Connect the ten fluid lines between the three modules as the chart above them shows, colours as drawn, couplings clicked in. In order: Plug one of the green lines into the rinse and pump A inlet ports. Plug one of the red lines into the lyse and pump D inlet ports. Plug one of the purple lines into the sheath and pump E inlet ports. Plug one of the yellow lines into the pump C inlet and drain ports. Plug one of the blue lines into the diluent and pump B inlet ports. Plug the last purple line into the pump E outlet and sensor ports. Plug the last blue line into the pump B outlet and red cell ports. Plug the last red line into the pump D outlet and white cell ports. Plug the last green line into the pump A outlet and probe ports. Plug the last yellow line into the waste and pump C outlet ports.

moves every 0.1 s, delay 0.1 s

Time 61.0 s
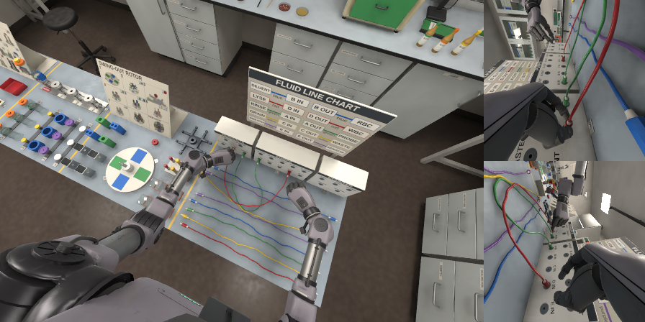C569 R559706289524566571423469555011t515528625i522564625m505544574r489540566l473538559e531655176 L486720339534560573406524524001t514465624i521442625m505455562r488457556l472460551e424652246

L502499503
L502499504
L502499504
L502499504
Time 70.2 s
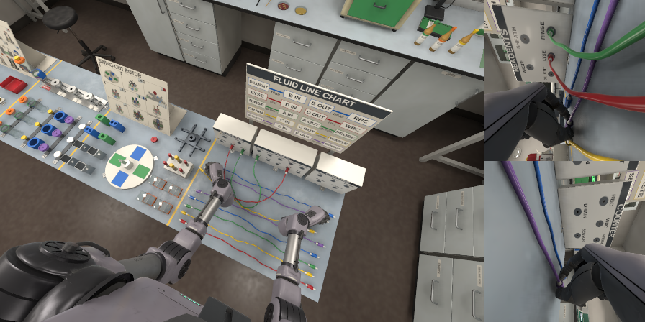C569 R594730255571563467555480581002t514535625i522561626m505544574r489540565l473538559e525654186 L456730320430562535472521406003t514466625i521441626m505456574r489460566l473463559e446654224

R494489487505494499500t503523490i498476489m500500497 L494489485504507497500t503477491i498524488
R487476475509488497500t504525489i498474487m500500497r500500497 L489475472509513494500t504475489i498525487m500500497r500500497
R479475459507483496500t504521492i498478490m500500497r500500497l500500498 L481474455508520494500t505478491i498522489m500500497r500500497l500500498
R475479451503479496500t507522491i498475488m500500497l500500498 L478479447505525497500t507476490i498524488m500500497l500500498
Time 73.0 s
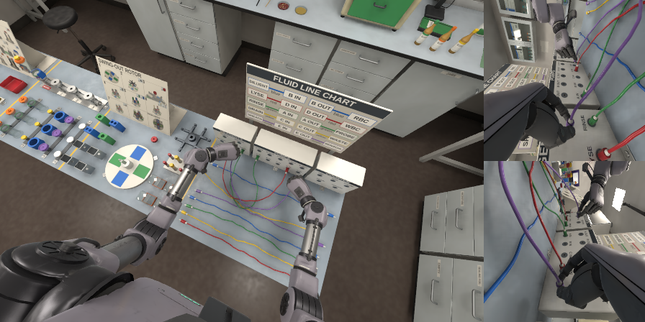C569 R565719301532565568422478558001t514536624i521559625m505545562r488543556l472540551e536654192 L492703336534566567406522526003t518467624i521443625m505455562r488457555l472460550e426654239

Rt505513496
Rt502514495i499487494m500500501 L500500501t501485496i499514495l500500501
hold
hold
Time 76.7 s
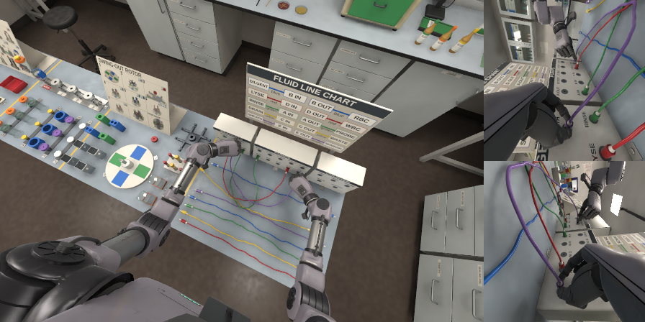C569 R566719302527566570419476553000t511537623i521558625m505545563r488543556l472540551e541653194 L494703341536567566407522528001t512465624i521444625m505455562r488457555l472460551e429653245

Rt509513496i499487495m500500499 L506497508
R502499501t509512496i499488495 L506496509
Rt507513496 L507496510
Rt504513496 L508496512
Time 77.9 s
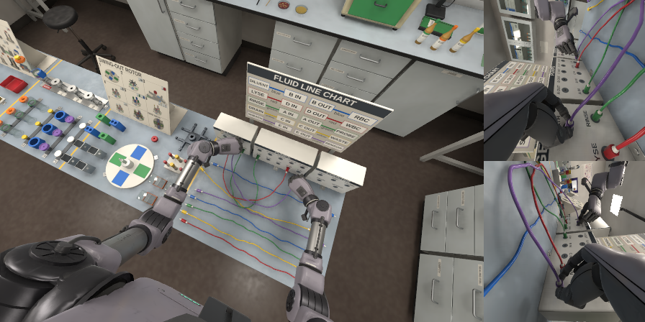C570 R566719302527566570419476553001t515535624i521559625m505545563r488543556l472540551e541653194 L495703342535567565407522528001t513466624i521444625m505455562r488457555l472460551e430652247

hold
hold
hold
L503498505500500500500t504477491i498521490
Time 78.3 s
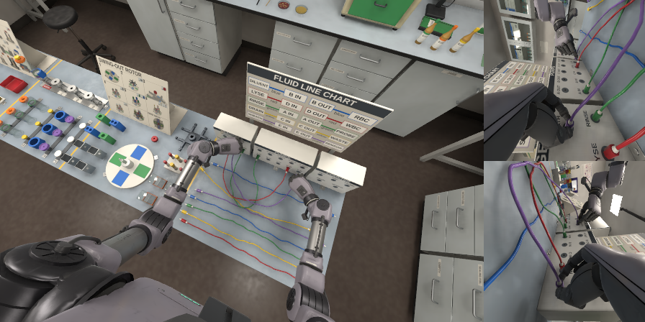C570 R566719303527565570419476553001t515535624i521559625m505545563r488543556l472540551e541653195 L495703342535567565407522528001t513466624i521444625m505455562r488457555l472460551e430652247

Rt502513496 L501499502t501492498i499507497
L500498499500500500500t500501500i500499500
L499497497
L499497497t500501500
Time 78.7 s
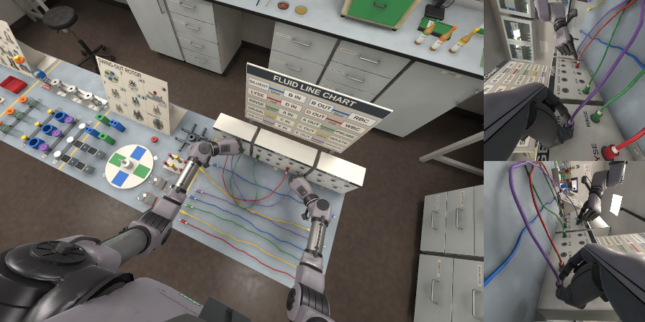C569 R566719303527565571419476553001t514535624i521559625m505545563r488543556l472540551e541653195 L495702342535567565406522527004t513467624i521442625m505455562r488457555l472460551e430653246

Li500499500
Lt500503500i500497500
Lt501505500i501494500m500501503r500501503l500501502
Lm500502507r500503506l500501504
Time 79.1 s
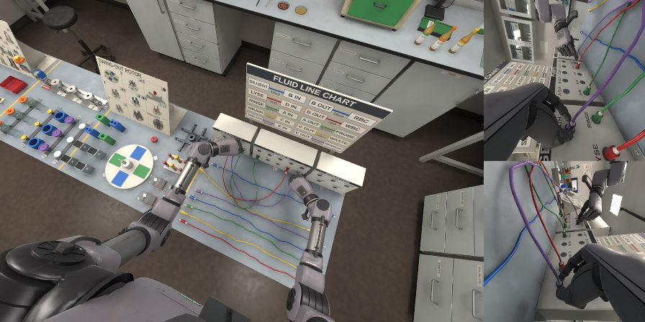C569 R567719303527565571419476553001t514535624i521559625m505545563r488543556l472540551e541653195 L494702341535567565406522527006t513469624i522441625m505455562r488457555l472460551e429653245

Lt501502500m500502508r500502507l500501504
R500500501499500500500 Lt501500500i500498501m500501507r500502506l500501505
R501500503498501500500 Lm500499505r500500505l500501504
R501500504 Lm500499504l500501504
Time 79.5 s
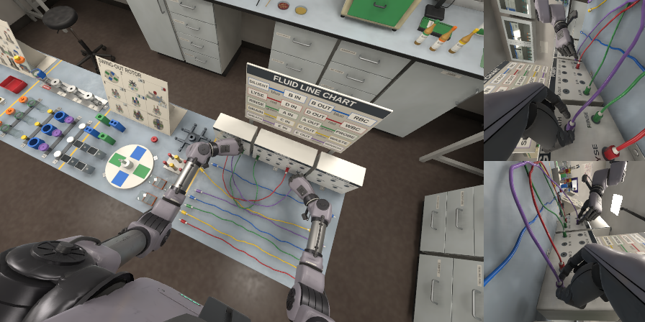C569 R567719303527566570419477554001t514535624i521559625m505545563r488543556l472540551e541653195 L494702341535567565406522527010t514472624i522436626m505457571r489460563l473461556e429653245

R501500503499501501500 Lr500500502l500501502
R501500503
R502500504
R502499505
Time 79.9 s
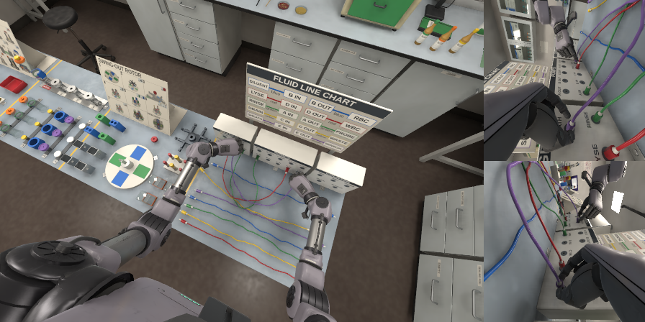C569 R567719304528567569420477555001t514535624i521558625m505545563r488543556l472540551e541653196 L494702341535567565406522527011t515472624i522436626m505456574r489460566l473462559e429653245

Rt503517494i499485494
R502499504t503520493i499482493
R502499504t503523491i498479491
Rt504525490i498477489
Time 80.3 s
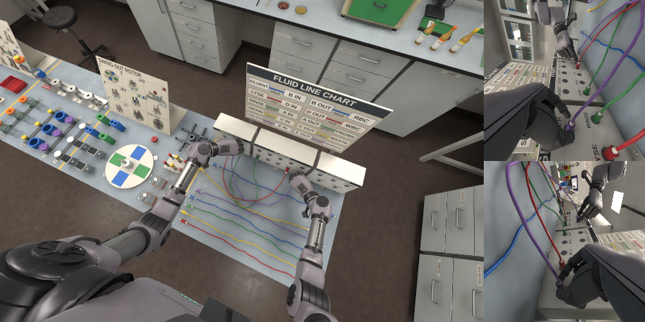C569 R567719305527567569420477555001t513536624i521558625m505545563r488543556l472540551e541653197 L494702341535568565406522527011t515472624i522436626m505456574r489460566l473462559e429653245

Rt505528488i498475487
Rt507529487i498474486
hold
hold
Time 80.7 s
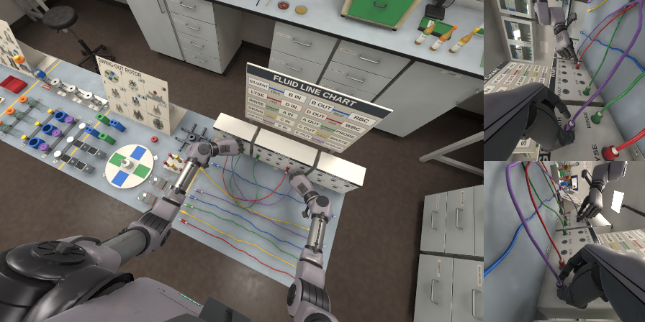C569 R567719305528567568420477555000t512536624i521557625m505545563r488543556l472540551e541652197 L494702341535568565406522527011t515472624i522436626m505456574r489460566l473462559e429653245

R501498504
R502498505
R502498506
R502498507
hold
R503497507501500499500
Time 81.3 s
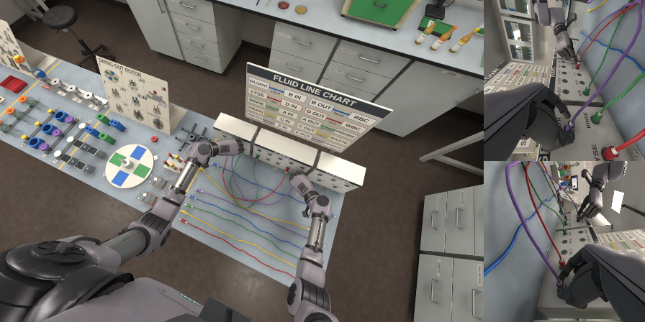C570 R568719305527568568420477555000t512536624i521557625m505545563r488543556l472540551e542652198 L494702341535568565406522527011t515472624i522436626m505456574r489460566l473462559e429653245

hold
hold
R502497508
hold
hold
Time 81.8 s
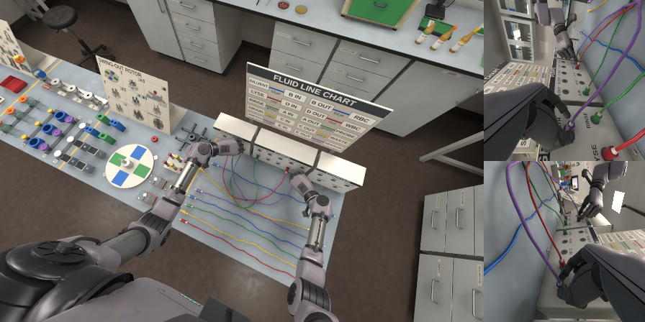C570 R568719305528568568420477555000t512536624i521557625m505545563r488543556l472540551e542652198 L494702341535568565406522527011t515472624i522436626m505456574r489460566l473462559e429653245

R503497508
R504497509
Rt509529487
hold
hold
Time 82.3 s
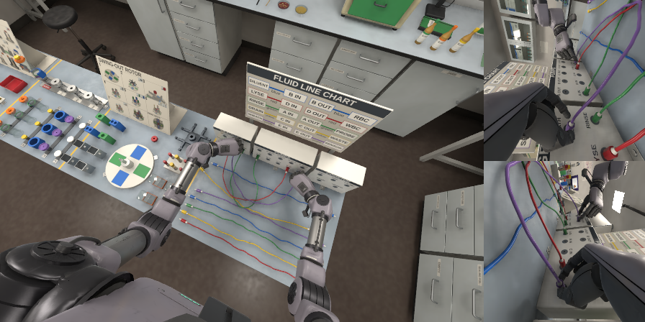C570 R568719306528568568420477555000t513536624i521558625m505545563r488543556l472540551e542652199 L494702341535568565406522527011t515472624i522436626m505456574r489460566l473462559e429653245

R500498500
R498499493
R497500492
L500501499
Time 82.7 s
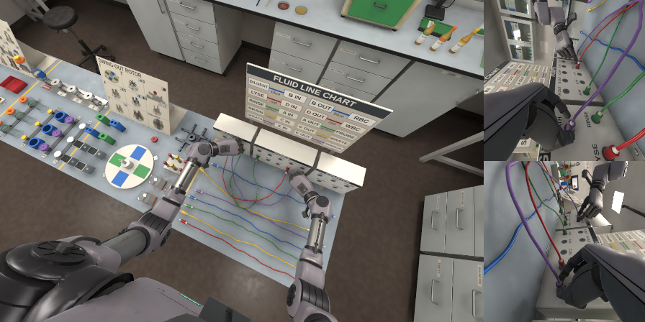C569 R567719305528567569420477555000t513536624i521558625m505545563r488543556l472540551e541653197 L494702341535567565406522527011t515472624i522436626m505456574r489460566l473462559e429653245

hold
Rt507522491i498480490
Rt507514496i499487495m500500499
Rt507513496i499488495
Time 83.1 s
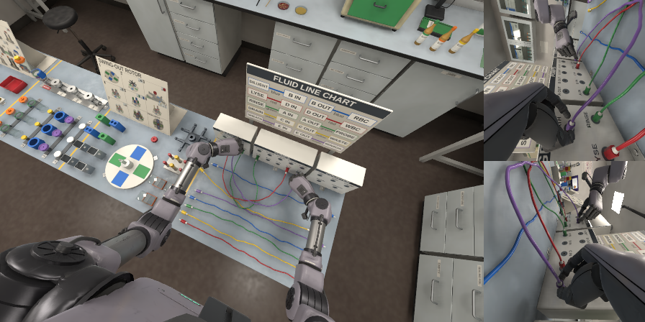C569 R567719303528567569420477555000t512536624i521558625m505545563r488543556l472540551e540653195 L494702341535567565406522527011t515472624i522436626m505456574r489460566l473462559e429653245

hold
hold
hold
Rt502514495m500500501
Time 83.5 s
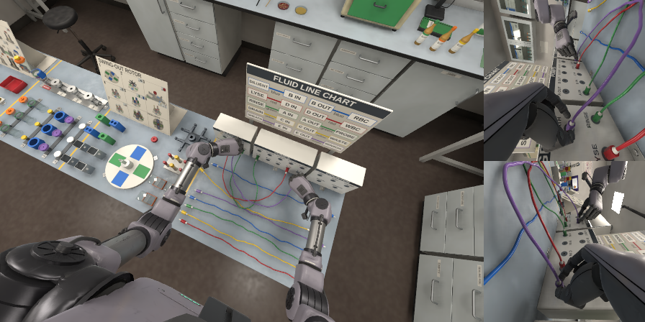C569 R567719303528567569419477555002t516535624i521559625m505545562r488543556l472540551e540653195 L494702341535567565406522527011t515472624i522436626m505456574r489460566l473462559e429653245

hold
hold
hold
hold
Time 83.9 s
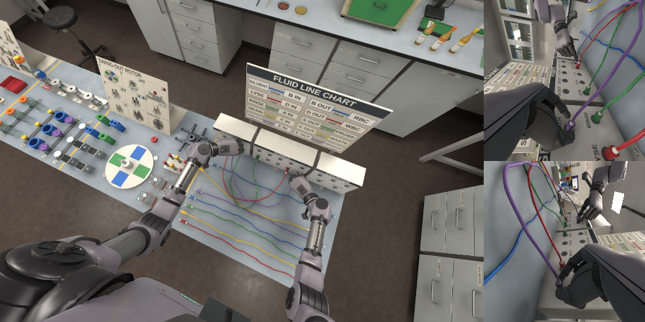C569 R567719303528567569419477555002t514535624i521558625m505545563r488543556l472540551e540653195 L494702341535567565406522527011t515472624i522436626m505456574r489460566l473462559e429653245

R499501499
R499501498
hold
hold
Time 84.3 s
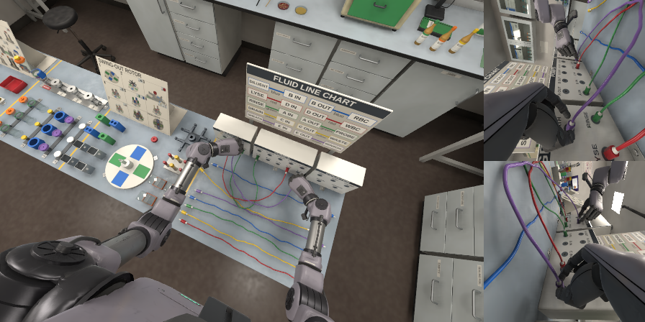C569 R567719303528567569419477555002t514535624i521558625m505545563r488543556l472540551e540653195 L494702341535567565406522527011t515472624i522436626m505456574r489460566l473462559e429653245

hold
R499500501500501500500
R498499502
R498499503499501500500
R500500504
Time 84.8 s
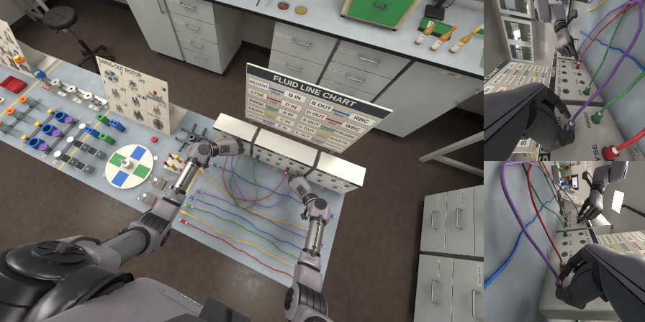C569 R566719303529567568420478556002t514535624i521558625m505545563r488543556l472540551e539653195 L494702341535567565406522527011t515472624i522436626m505456574r489460566l473462559e429653245

R502500505
R503500504
R502500503
Rt502516495i499487495
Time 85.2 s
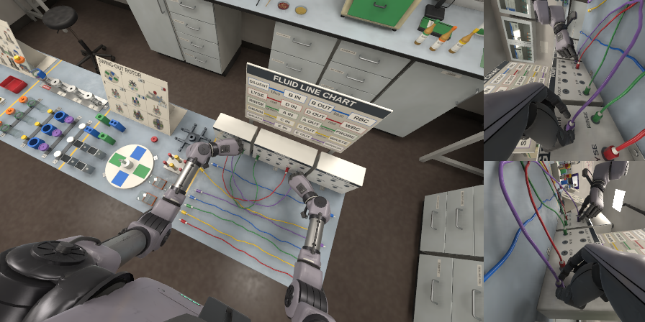C569 R567719305529568568420478556001t514535624i521558625m505545563r488543556l472540551e540653197 L494702341535567565406522527011t515472624i522436626m505456574r489460566l473462559e429653245

R501499503t503519493i499484493
Rt503522492i499481492
Rt504524490i498478490
Rt504527488i498476488
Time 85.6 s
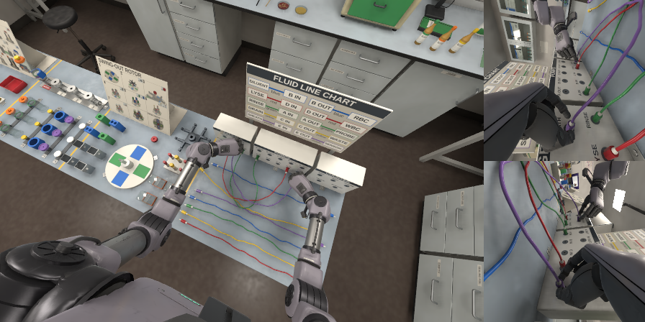C569 R567719305529568568420478556001t514536624i521558625m505545563r488543556l472540551e540653197 L494702341535567565406522527011t515472624i522436626m505456574r489460566l473462559e429653245

Rt506530487i498473486
Rt506529487
hold
R499499499
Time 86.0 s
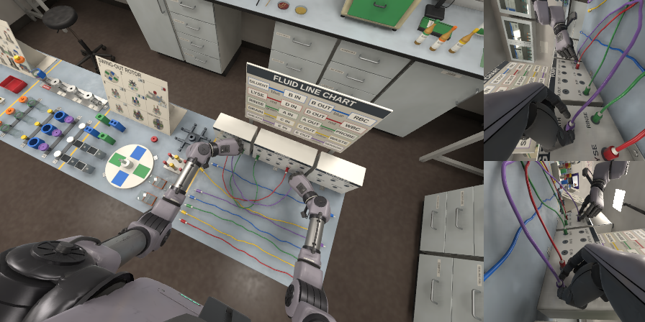C569 R567719305529568568420478556000t512536624i521558625m505545563r488543556l472540551e540653197 L494702341535567565406522527011t515472624i522436626m505456574r489460566l473462559e429653245

R497499494
R497500494
Rt510527488i498474487
Rt510519493i498482492
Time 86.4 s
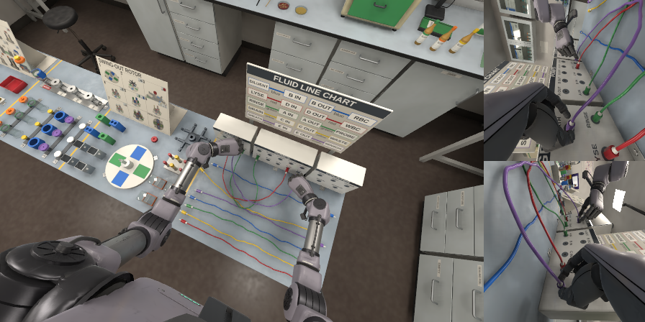C569 R566719303529567568420478556000t509537623i521557625m505545563r488543556l472540551e539653195 L494702341535567565406522527011t515472624i522436626m505456574r489460566l473462559e429653245

Rt510512497i499489496m500500499
R500500499
Ri499488495
Rt505514495
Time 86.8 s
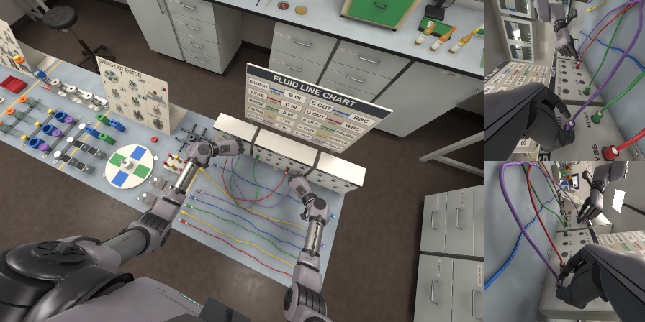C569 R566719303529567568420478556002t515535625i521558625m505545562r488543556l472540551e539653195 L494702341535567565406522527011t515472624i522436626m505456574r489460566l473462559e429653245

hold
hold
Rt502514495m500500501
hold
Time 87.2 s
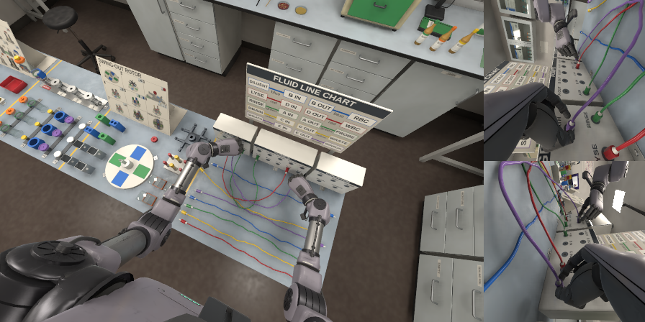C569 R566719303529567568420478556002t515535624i521559625m505545562r488543556l472540551e539653195 L494702341535567565406522527011t515472624i522436626m505456574r489460566l473462559e429653245

hold
hold
R502500503500499501500
R504499505499497501500
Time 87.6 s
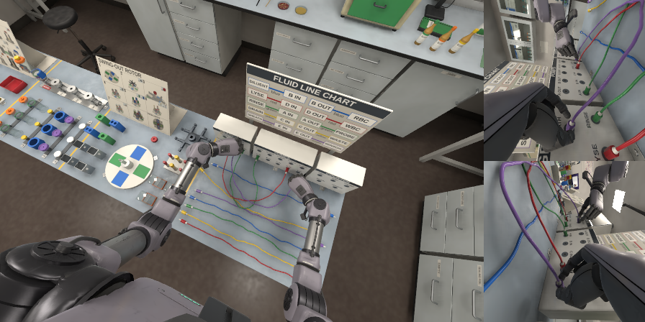C569 R566719303528568568420477556001t514535624i521559625m505545563r488543556l472540551e540653195 L494702341535567565406522527011t515472624i522436626m505456574r489460566l473462559e429653245

R504499506
R502500504499499501500
R502500504t504515495i499486494
R502499503t504518494i499483493
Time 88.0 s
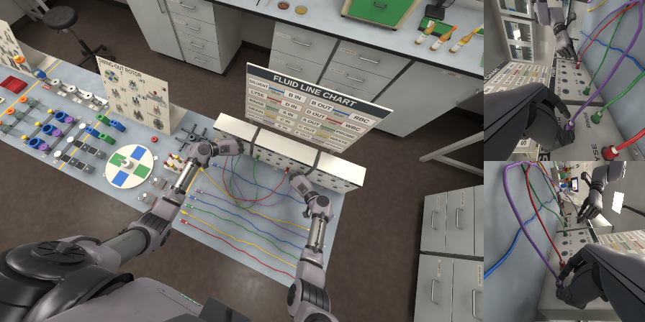C569 R567719305526569568419477554001t514535624i521558625m505545563r488543556l472540551e542653197 L494702341535567565406522527011t515472624i522436626m505456574r489460566l473462559e429653245

Rt504521492i498481491
Rt504524490i498478490
Rt505527489i498476488
Rt506530487i498473486
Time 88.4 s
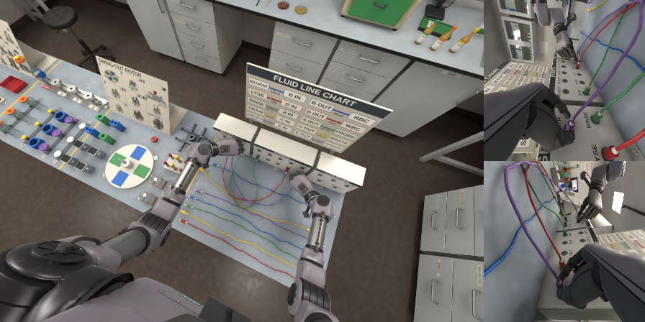C569 R567719305526569568419477554000t512536624i521558625m505545563r488543556l472540551e542652198 L494702341535568565406522527011t515472624i522436626m505456574r489460566l473462559e429653245

R501499503t507529487
hold
hold
R499500500
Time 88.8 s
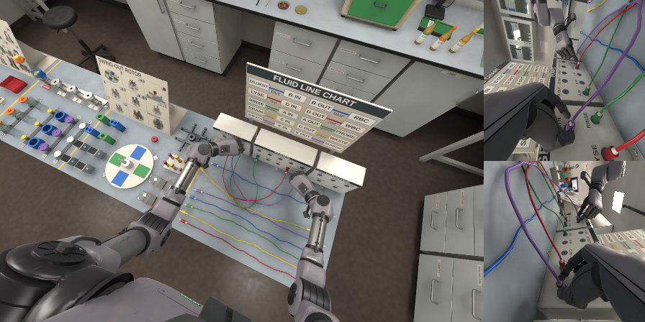C569 R567719305526569568419477554000t512536624i521557624m505545563r488543556l472540551e542652198 L494702341535568565406522527011t515472624i522436626m505456574r489460566l473462559e429653245

R497500494
R496500493
Rt508521492i498481491
Rt509512496i499489496m500500499
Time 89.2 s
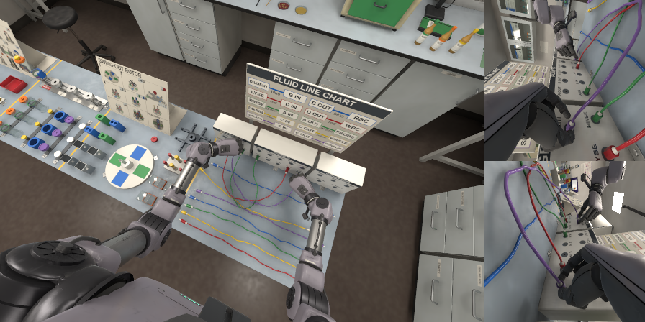C569 R566719303526569568419477554000t510537623i521557624m505545563r488543556l472540551e541653196 L494702341535568565406522527011t515472624i522436626m505456574r489460566l473462559e429653245

hold
R500501499
Rt505513496i499487495
hold
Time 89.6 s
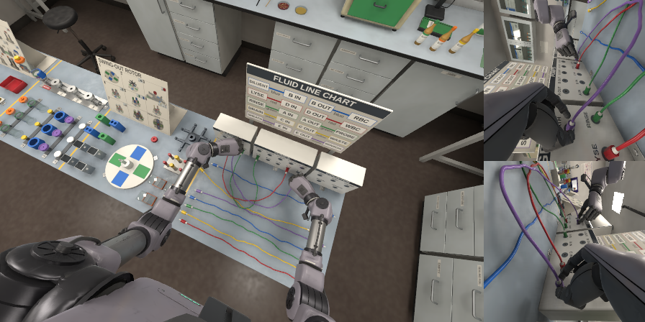C569 R566719303526569568419477554001t515535624i522559625m505545562r488543556l472540551e541653195 L494702341535567565406522527011t515472624i522436626m505456574r489460566l473462559e429653245

hold
Rt502514496m500500501
hold
hold
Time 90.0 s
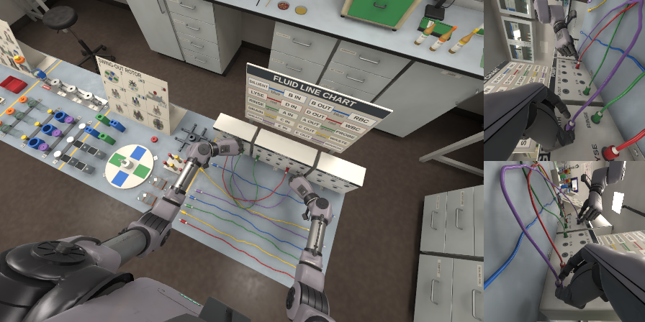C569 R566719303526569568419477554002t515535624i521559625m505545562r488543556l472540551e541653195 L494702341535567565406522527011t515472624i522436626m505456574r489460566l473462559e429653245

hold
R501500503
R501500506499499500500
R502500507
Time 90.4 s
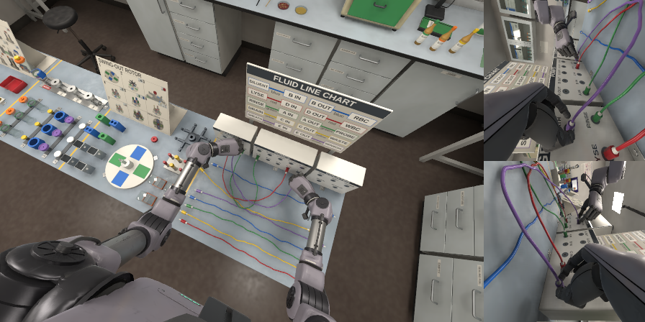C569 R567720304526569568419477554001t514535624i521559625m505545563r488543556l472540551e541653197 L494702341535567565406522527011t515472624i522436626m505456574r489460566l473462559e429653245

R502499506
R503499504t503515494i499486494
Rt503518493i499483493
R502499504t503521492i499480491
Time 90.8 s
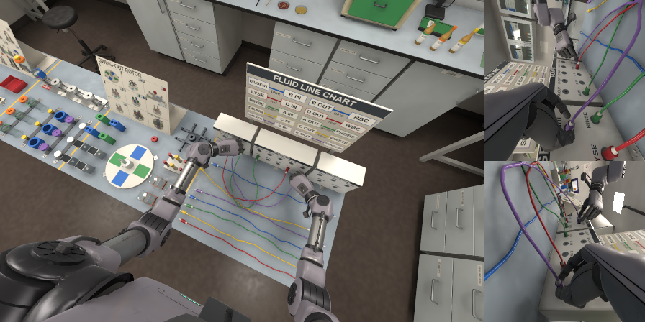C569 R567720304525570567419478554001t515535624i521559625m505545563r488543556l472540551e542652198 L494702341535568565406522527011t515472624i522436626m505456574r489460566l473462559e429653245

R502499505t503524490i498478489
Rt504527489i498475488
Rt505529487i498473486
hold
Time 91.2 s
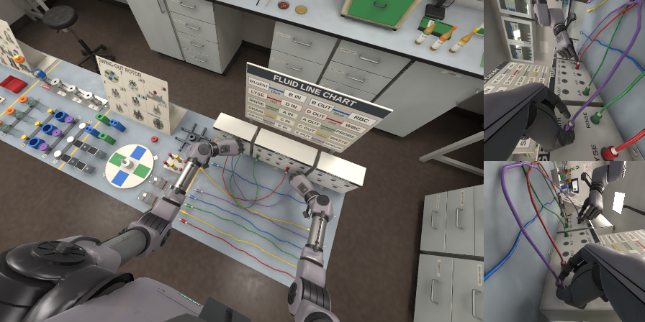C570 R567720304525570567419478554001t514536624i521558625m505545563r488543556l472540551e542652198 L494702341535568565406522527011t515472624i522436626m505456574r489460566l473462559e429653245

hold
R499499498
R496500493
R496501493
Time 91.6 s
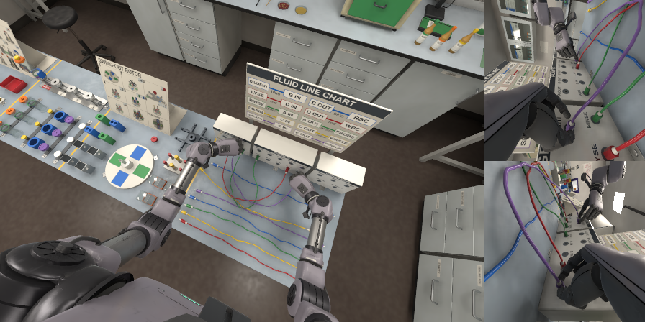C569 R566720303525569567419478554000t511537623i521557624m505545563r488543556l472540551e541653196 L494702341535567565406522527011t515472624i522436626m505456574r489460566l473462559e429653245

Rt508522492i498480491
Rt508513496i499488495m500500499
Ri499489496
R500501499t508513496
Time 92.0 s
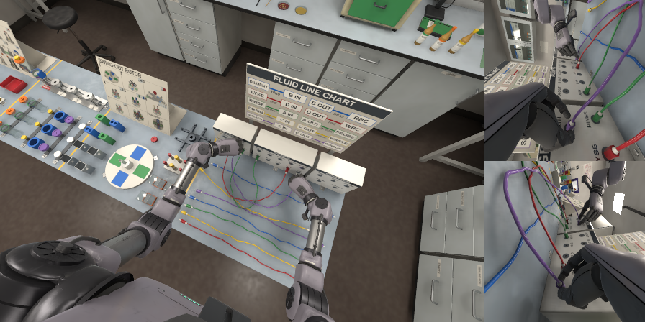C569 R566720302525569567419478554001t512536624i521558625m505545562r488543556l472540551e540653195 L494702341535567565406522527011t515472624i522436626m505456574r489460566l473462559e429653245

Rt506513496
hold
hold
hold
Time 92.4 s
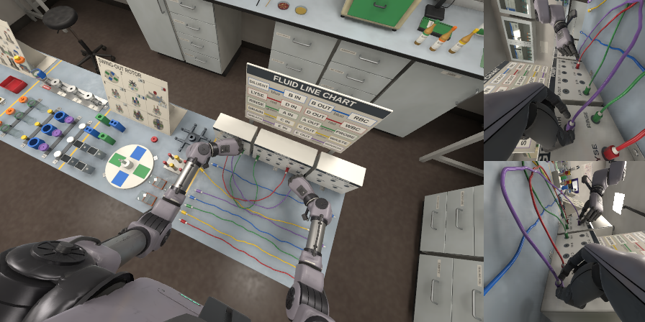C569 R566720302525569567419478554001t515535624i521559625m505545562r488543556l472540551e540653195 L494702341535567565406522527011t515472624i522436626m505456574r489460566l473462559e429653245

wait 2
R500497500
R500495501
R501496503t502514496m500500501
R502498505
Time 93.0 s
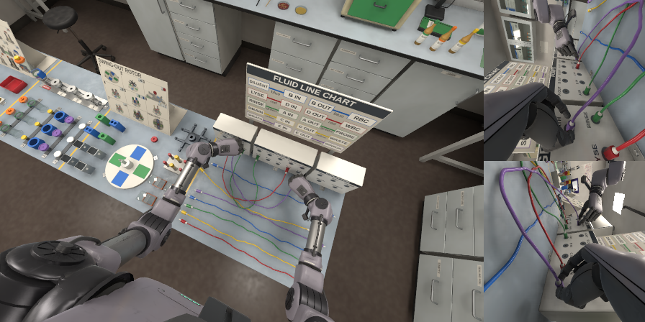C569 R566719302525569567419478554001t515535624i521559625m505545562r488543556l472540551e540653195 L494702341535567565406522527011t515472624i522436626m505456574r489460566l473462559e429653245

R503499506
R503499505
R502500504
Rt504515495i499486494
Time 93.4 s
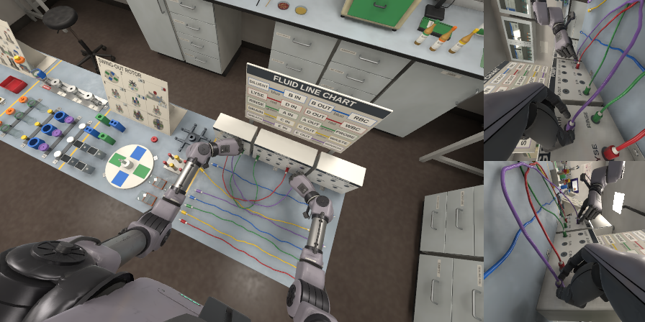C569 R567719304525570567419478554001t513536624i521559625m505545563r488543556l472540551e541653197 L494702341535567565406522527011t515472624i522436626m505456574r489460566l473462559e429653245

R501499503t504518493i498483492
Rt504521492i498480491
Rt504524490i498478490
Rt505526488i498475488
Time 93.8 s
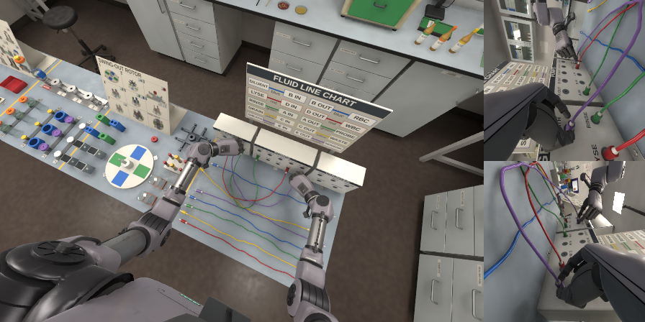C569 R567719304525570567419478554001t513536624i521558625m505545563r488543556l472540551e541653197 L494702341535567565406522527011t515472624i522436626m505456574r489460566l473462559e429653245

Rt506529487i498473486
R501498503
R501498502
R499499498
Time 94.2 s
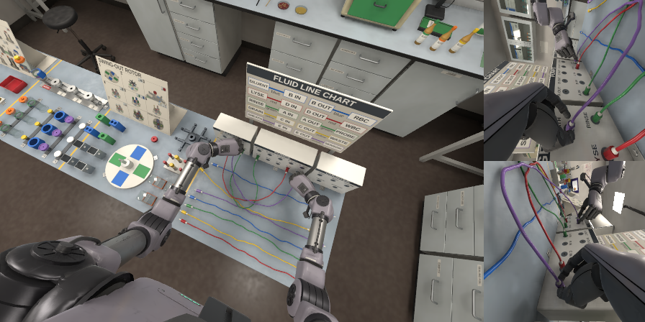C569 R567719304525570567419478554000t512537624i521558625m505545563r488543556l472540551e541653197 L494702341535568565406522527011t515472624i522436626m505456574r489460566l473462559e429653245

R496500493
R496501493t508525489i498476488
Rt509517494i499484493m500500499
Rt508512496i499489496
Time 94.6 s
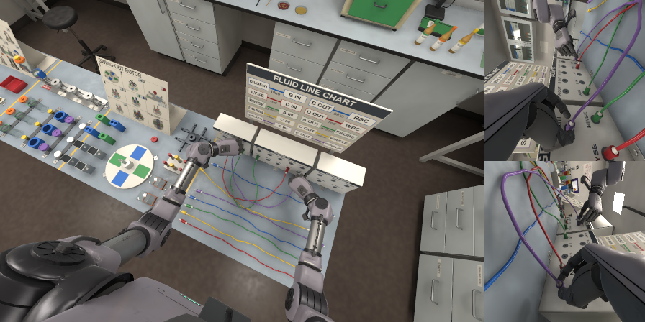C569 R566719302525569567419478554000t511537624i521558625m505545563r488543556l472540551e540653195 L494702341535567565406522527011t515472624i522436626m505456574r489460566l473462559e429653245

hold
hold
Rm500500501
hold
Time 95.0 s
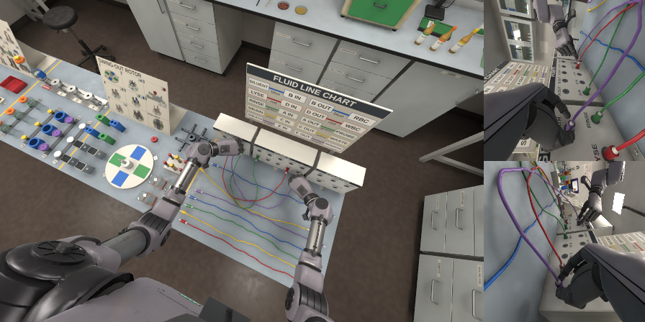C569 R566719302525569567419478554001t514536624i521559625m505545562r488543556l472540551e540653195 L494702341535567565406522527011t515472624i522436626m505456574r489460566l473462559e429653245

hold
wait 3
R499500501499501500500
R498500502
R499500504499501500500
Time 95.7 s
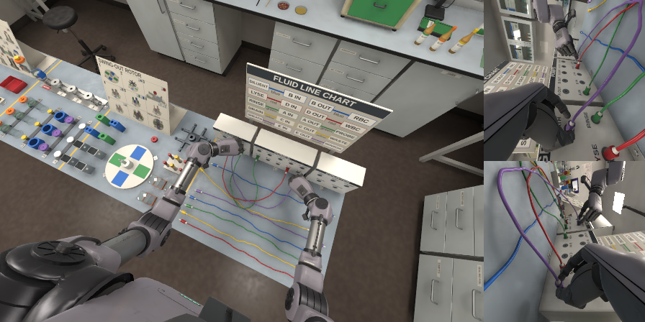C569 R566719302526570567419478554001t515536624i521559625m505545563r488543556l472540551e539653195 L494702341535567565406522527011t515472624i522436626m505456574r489460566l473462559e429653245

R501501505t503513496i499487495
R502500506
R502500505
R502500503
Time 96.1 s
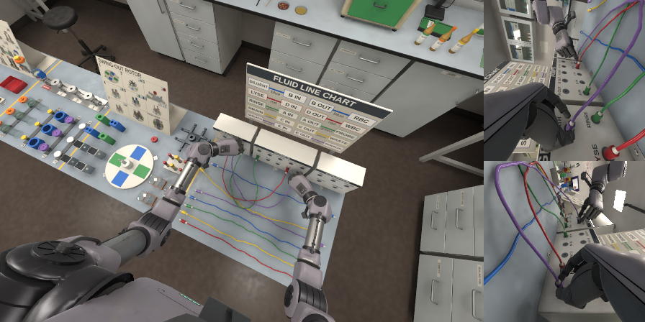C569 R566719304526570566419478555001t514535624i521559625m505545563r488543556l472540551e540653198 L494702341535567565406522527011t515472624i522436626m505456574r489460566l473462559e429653245

R502499502
Rt503517494i499485493
Rt503520493i499482492
Rt503523491i498479491
